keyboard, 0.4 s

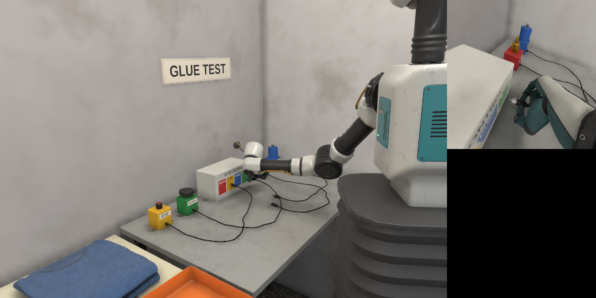R 117 526 1419, -27 93 25, 66 -1 75, 3, tips 18 34 106, 18 57 108, 7 45 63, -10 43 56, -22 41 51. Base. Camera 569, -1 25 97, 100 4 0

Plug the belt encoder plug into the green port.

> a4 w6 e1 x3
